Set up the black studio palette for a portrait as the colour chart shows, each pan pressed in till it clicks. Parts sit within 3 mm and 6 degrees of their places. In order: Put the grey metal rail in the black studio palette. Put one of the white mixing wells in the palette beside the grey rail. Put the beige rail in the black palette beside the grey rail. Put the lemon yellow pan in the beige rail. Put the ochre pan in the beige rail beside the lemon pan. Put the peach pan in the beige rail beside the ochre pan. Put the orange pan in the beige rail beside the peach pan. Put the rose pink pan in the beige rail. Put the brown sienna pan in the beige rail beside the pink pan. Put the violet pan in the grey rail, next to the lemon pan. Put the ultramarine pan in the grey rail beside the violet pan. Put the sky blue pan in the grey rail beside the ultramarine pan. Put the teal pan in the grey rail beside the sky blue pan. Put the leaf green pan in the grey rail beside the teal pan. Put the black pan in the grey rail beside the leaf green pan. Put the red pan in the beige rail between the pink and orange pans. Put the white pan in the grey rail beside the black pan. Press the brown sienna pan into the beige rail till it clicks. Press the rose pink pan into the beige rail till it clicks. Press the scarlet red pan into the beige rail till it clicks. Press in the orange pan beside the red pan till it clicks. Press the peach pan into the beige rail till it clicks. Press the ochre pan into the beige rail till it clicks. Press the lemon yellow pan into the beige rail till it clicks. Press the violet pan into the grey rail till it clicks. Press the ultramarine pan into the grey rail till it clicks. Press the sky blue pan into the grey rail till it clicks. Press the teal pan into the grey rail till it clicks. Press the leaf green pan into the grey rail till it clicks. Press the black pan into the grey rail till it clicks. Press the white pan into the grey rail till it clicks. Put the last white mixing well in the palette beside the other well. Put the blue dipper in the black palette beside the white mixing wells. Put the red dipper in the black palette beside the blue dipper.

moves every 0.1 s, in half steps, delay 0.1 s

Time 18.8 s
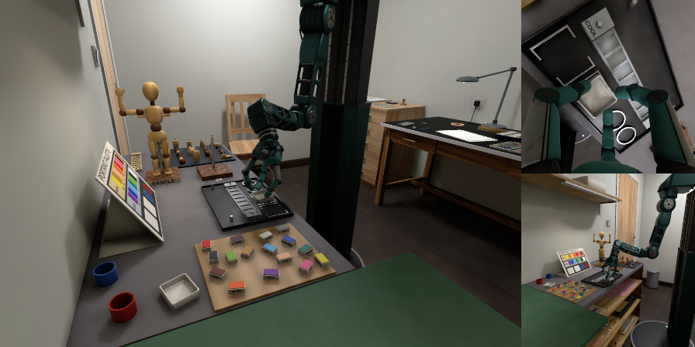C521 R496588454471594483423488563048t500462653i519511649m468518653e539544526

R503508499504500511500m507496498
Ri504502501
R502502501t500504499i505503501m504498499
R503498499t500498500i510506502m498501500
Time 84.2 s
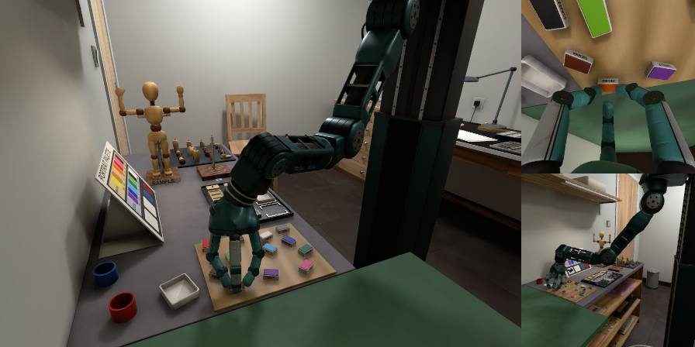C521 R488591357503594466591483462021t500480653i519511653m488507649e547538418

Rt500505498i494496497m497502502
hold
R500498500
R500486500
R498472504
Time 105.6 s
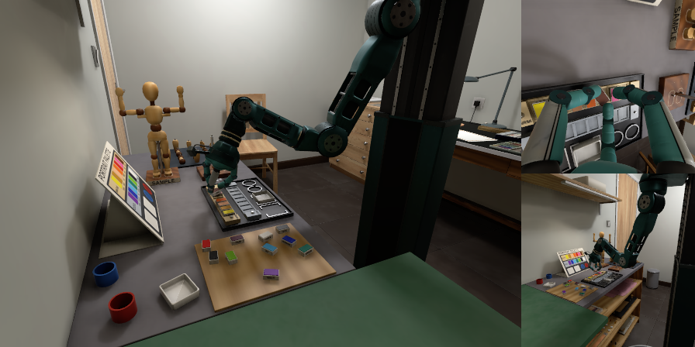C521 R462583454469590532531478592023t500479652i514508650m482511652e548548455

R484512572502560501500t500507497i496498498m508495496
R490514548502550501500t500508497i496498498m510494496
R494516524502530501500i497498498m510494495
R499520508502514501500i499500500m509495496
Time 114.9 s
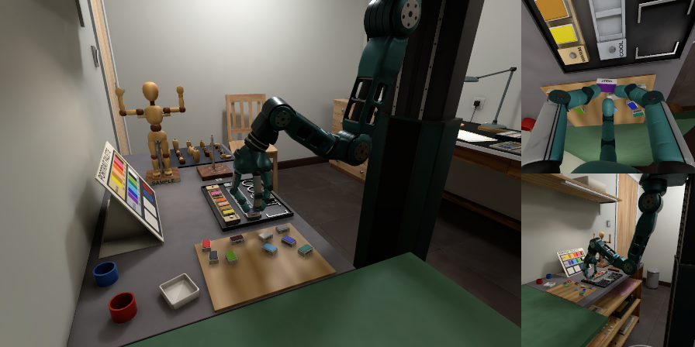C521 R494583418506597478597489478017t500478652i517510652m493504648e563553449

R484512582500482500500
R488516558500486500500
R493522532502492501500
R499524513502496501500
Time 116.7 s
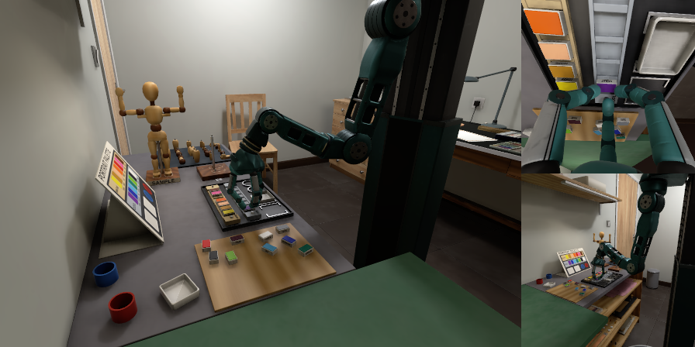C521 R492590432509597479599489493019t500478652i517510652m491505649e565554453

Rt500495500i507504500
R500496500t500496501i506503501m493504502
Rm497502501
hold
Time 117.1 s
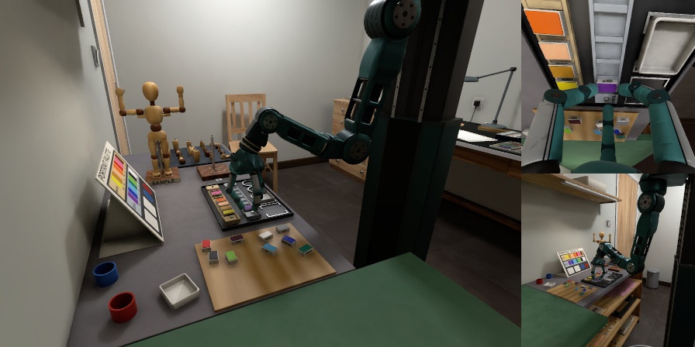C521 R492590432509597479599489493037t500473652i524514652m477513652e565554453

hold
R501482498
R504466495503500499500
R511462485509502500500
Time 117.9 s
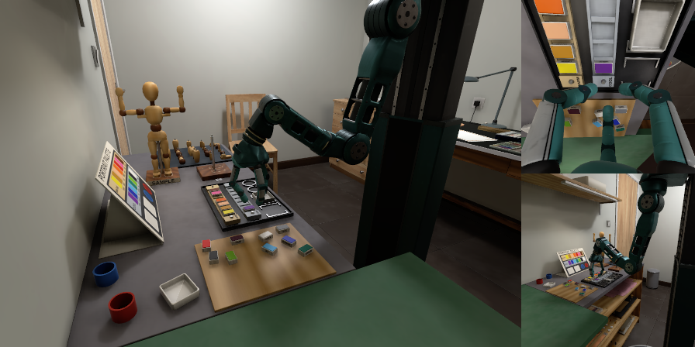C521 R498582424511599492599489488038t500472653i524514652m477513653e564553447

R568508405528508495500
R566512409527508494500
R559512414521506496500
R547512433514504497500
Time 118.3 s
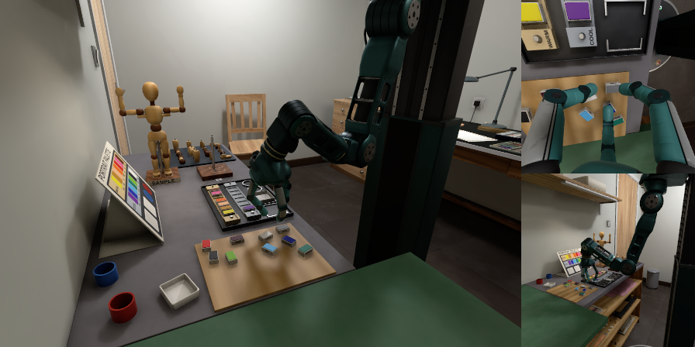C521 R510584407513599510598489481038t500472653i524514652m477513653e564552439

R533508455508502497500
R518504479
hold
hold
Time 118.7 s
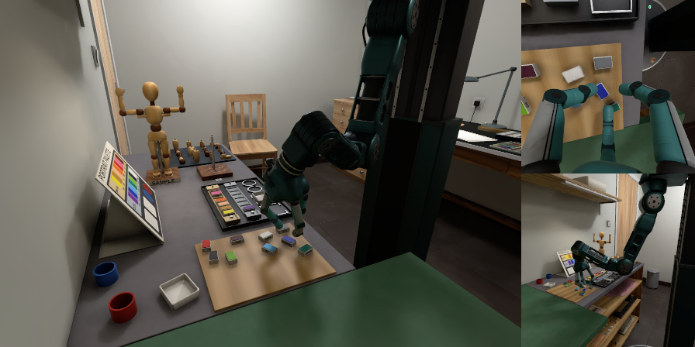C521 R517585397515597517597489478038t500472653i524514652m477513653e564550432

hold
hold
hold
R500518500
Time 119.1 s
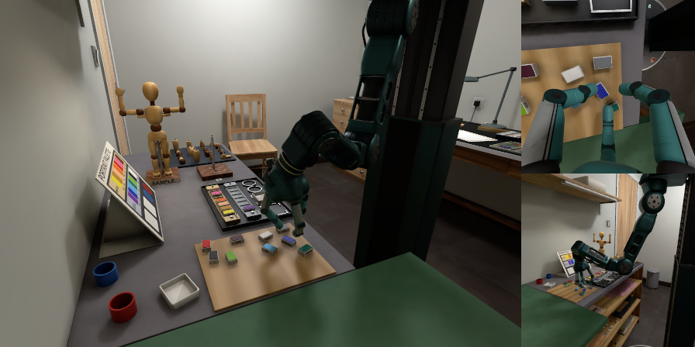C521 R517585397515597517597489478038t500472653i524514652m477513653e564550432

R501536503t500503500i498499500m503499500
R501534503t500505500i496498500m504497500
R500520500t500505500i496498500
Rt500505500i496498500m505497500
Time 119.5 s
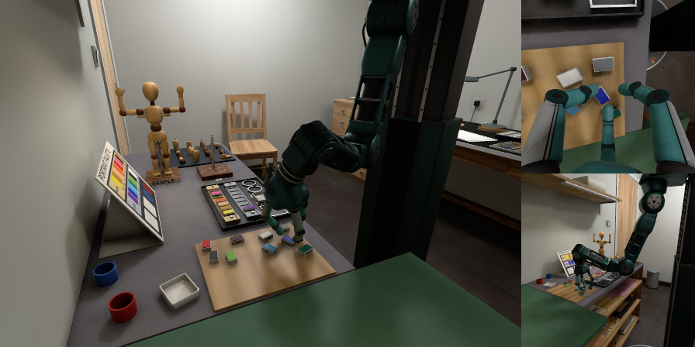C521 R517590398515597517597489478034t500475653i523513652m479512653e565551434

Rt500505500i496498500
Ri496498500m501500500
Rt500503498i497498498m505497497
Rt500506496i494496496m509495495
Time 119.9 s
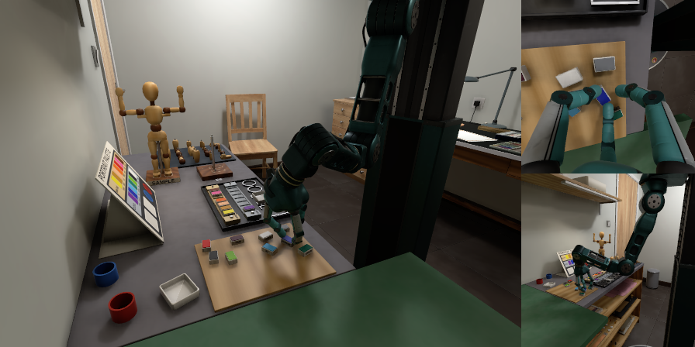C521 R517591397515597516597489478025t500480653i517510652m481511653e565551434

Rt500508496i492495495m512493494
Rt500507497i495497498m510494495
hold
hold
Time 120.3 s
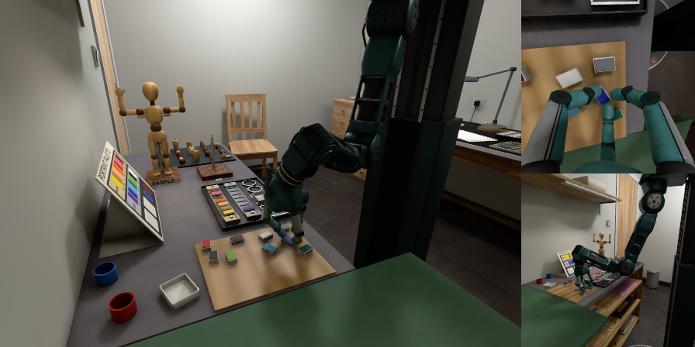C521 R517591398515597517597489478020t500479652i510506648m481511653e565551434

R500486500497504503500
R499472502492512509500
R499470506481528518500
R500480511473544523500
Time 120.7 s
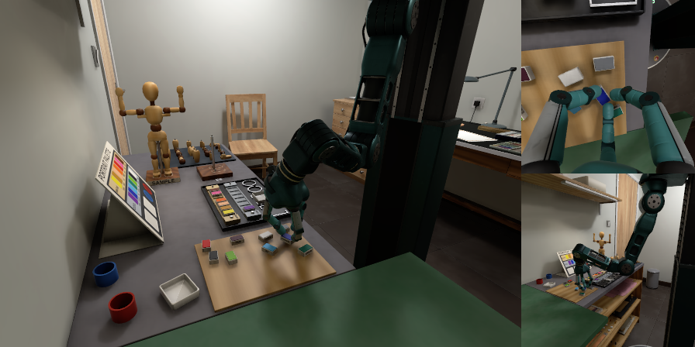C521 R517588397511599512596492473020t500479652i510506649m481511652e566552436

R495488515466556522500
R492490518465560520500
R491492520465562515500
R491494520465562511500
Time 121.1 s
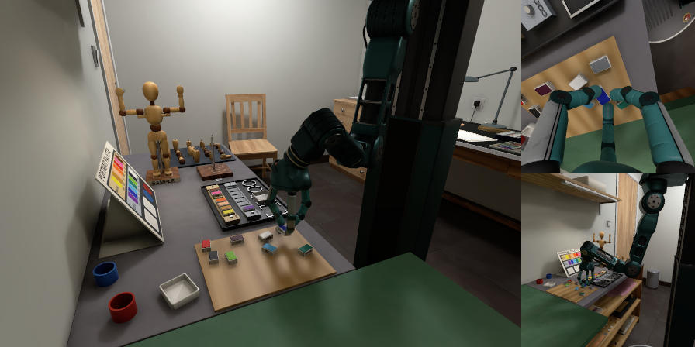C521 R516585400498599490583496444020t500479652i510506649m481511652e570554442

R489496521463562506500
R488494523462560503500
R488496523462560501500
R488496523461560498500t500508497m511494495
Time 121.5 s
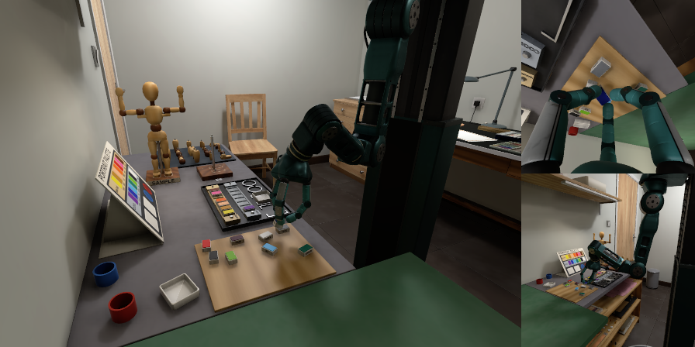C521 R513584404481592466548479415020t500479652i510506649m481511652e576555450

R485498524461562494500t500509496i499499499m512493494
R485498524459560493500
R485498524460560491500
R487498525461558490500
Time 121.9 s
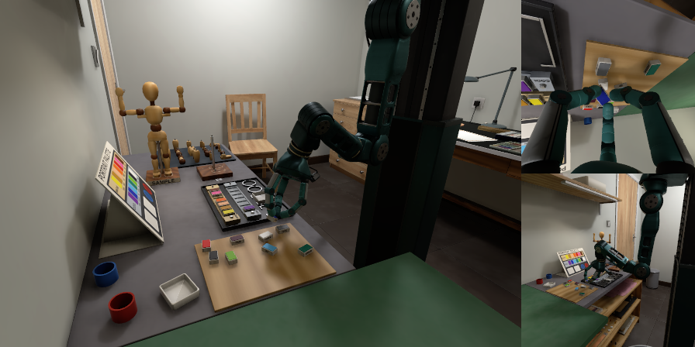C521 R510583408466582453508453412019t500479652i510506648m481511652e580555455

R484498526459558489500
R484500526457558488500
R484500526458558486500
R484498526459556484500
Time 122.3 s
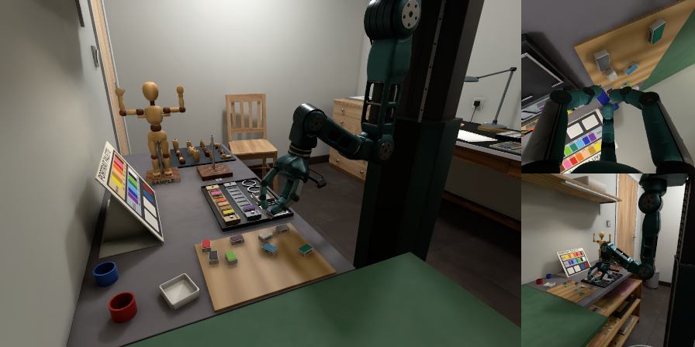C521 R506583413452570447470430434019t500479652i509505648m481511652e585555457

R485500524459556484500
R483500523457556483500
R485500524458556482500
R483500525459554480500
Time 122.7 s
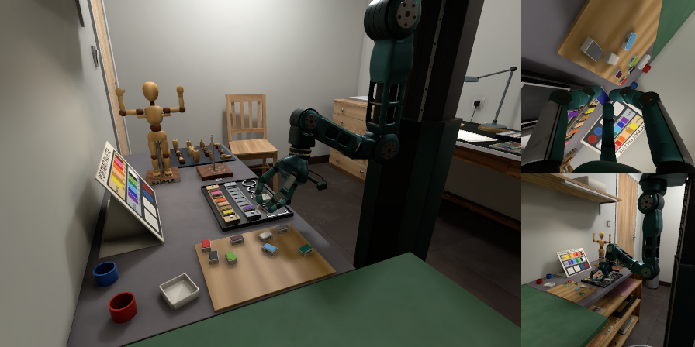C521 R503582418439561450443422475019t500479652i509505648m481511652e589555457

R484502526459554480500
R483502523460556481500
R485500524461556479500
R483500523461556479500
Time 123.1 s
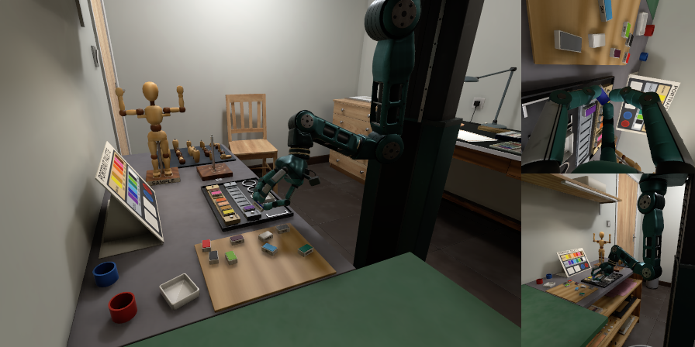C521 R499582424429557459432430522019t500479652i509505648m481511652e591555457

R483500523462556477500
R484502521462558477500
R484502521463558475500
R484502521465558474500
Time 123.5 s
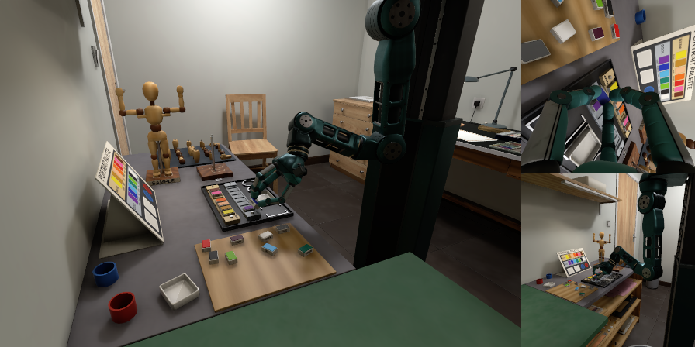C521 R495582429425560474440453565019t500479652i509505648m481511652e593555456

R484500521467558475500
R484500521470560474500
R482502521473560473500
R483502519473560471500
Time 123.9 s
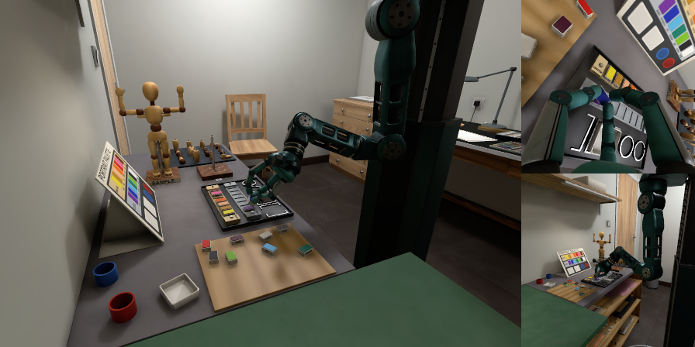C521 R492583434429570490467480592019t500479652i509505648m481511652e591555456

R483502519476562470500
R484502517479562469500
R485502515481562468500
R487504516485562465500
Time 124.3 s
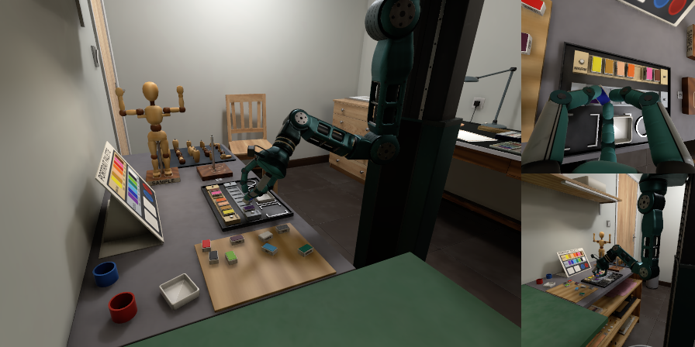C521 R489584438445583505507499600019t500479652i509505648m481511652e584555456

R485504513490562463500
R486506511493560462500
R491506507497552462500
R494508504500542465500
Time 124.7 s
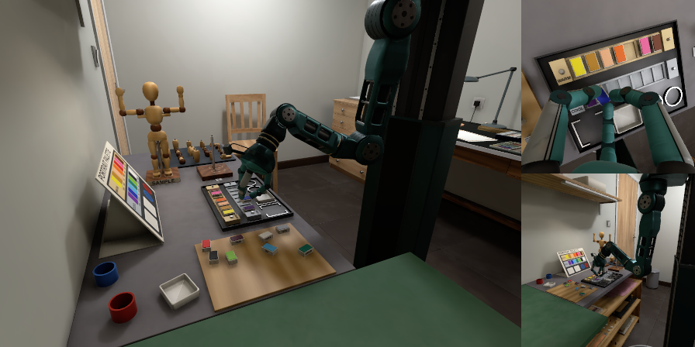C521 R487585441473595517548498588019t500479652i509505648m481511652e570555454

R497512501501526477500
R499518502501514487500
R502514501
hold
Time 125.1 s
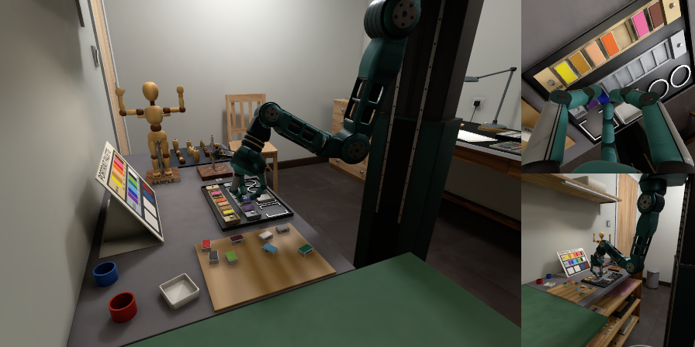C521 R487588441491597521561489578019t500479652i509505648m481511652e564553453

hold
hold
hold
R499502502501502498500
R501506503501504498500
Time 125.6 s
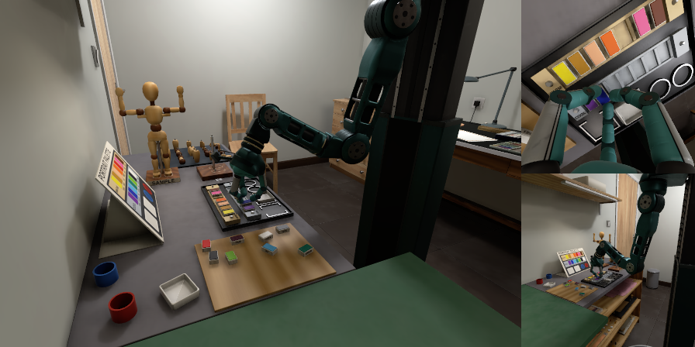C521 R487588441491597521561489578019t500479652i509505648m481511652e564553453

R501508503500504500500
R500508500
R500508500
R500508500m511494495
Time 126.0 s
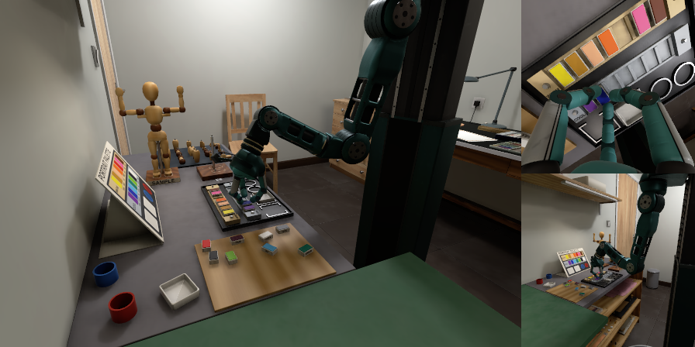C521 R487590442492597521563489577019t500479652i509505648m481511652e565554453

R500504500t500505497i503502501m508496496
R500500500t500498499i509505503m501500498
R500498500t500494500i513508504m496503500
Rt500494501m494503501
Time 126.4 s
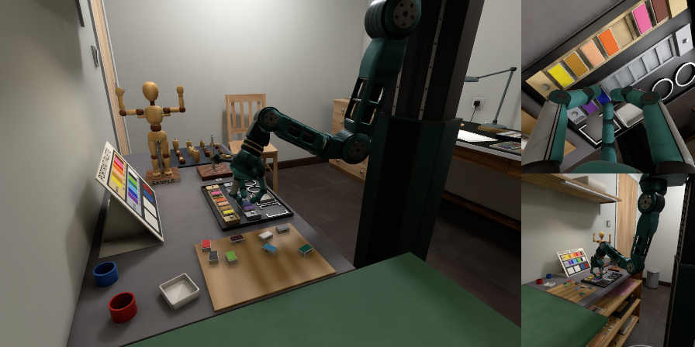C521 R487590442492597521563489577024t500478651i514508650m482511651e565554453

R500496500i507504502
R500496500
hold
hold
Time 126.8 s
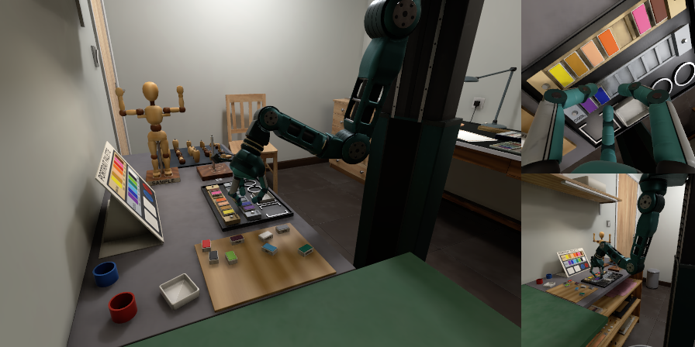C521 R487590442492597521563489577038t500473653i523513652m476514653e564554453

hold
R501484498504496502500
R502468496510488502500
R504468491523470508500
R506480487535454511500
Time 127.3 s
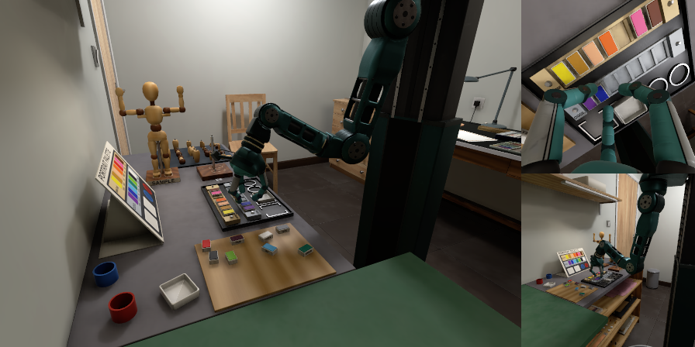C521 R487586441489596525558486580038t500472653i523514652m476514653e564553452

R510490482541444511500
R509492480541442511500
R510496476541442511500
R509496475541442511500
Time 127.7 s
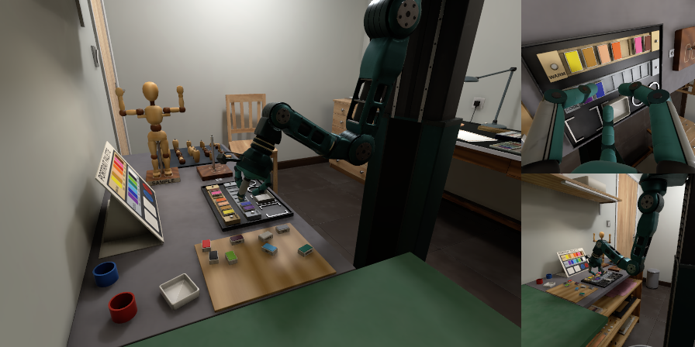C521 R488583438468585542527465590038t500472653i523514652m476514653e569554451

R510498476539442510500
R510498476538440508500
R510500476539440506500
R510500476539440506500
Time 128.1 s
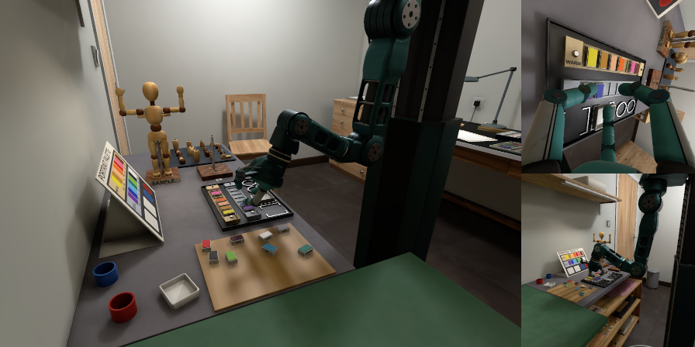C521 R489582433444569545493442581038t500472653i523514652m476514653e575555452

R511502474539440506500
R509500474539440506500
R509500474538438503500
R511500474539438502500
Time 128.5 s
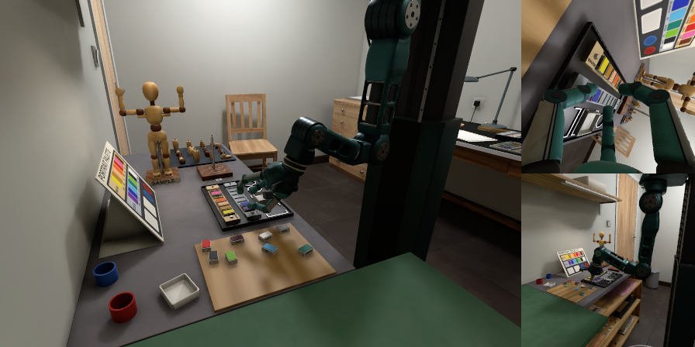C521 R491582428426557536469424557038t500472653i523514652m476514653e580555454

R509502474537438501500
R509502474537440501500
R508502473538440499500
R508502471538438497500
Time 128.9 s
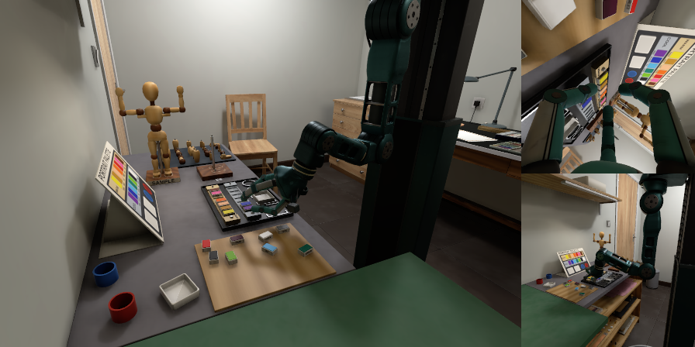C521 R493582422413549511453413512038t500472653i523514652m476514653e584555457

R508502471538438497500
R508500471537438496500
R509500469537440494500
R507500468538440493500
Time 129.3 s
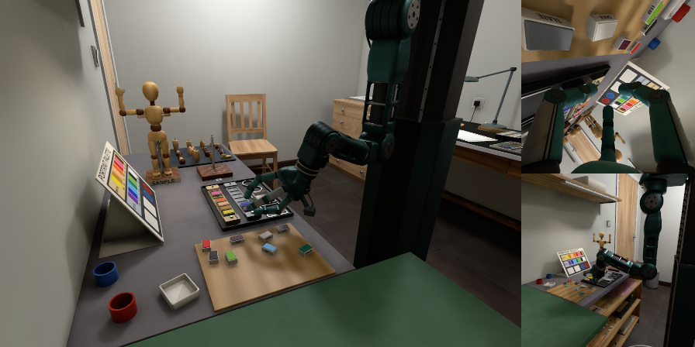C521 R495582415415551486455417468038t500472653i523514652m476514653e584555458

R508502466538438493500
R508502466539438491500
R507502464539440491500
R508502462540440489500
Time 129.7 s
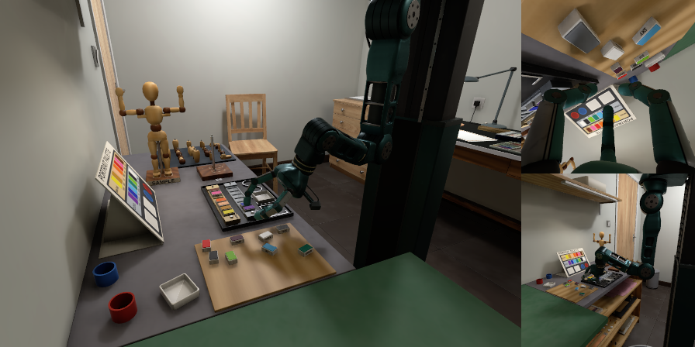C521 R496583408429562468472433431038t500472653i523514652m476514653e580555454

R509502460539440486500
R509502458539440486500
R509502454539442486500
R510504452539442484500
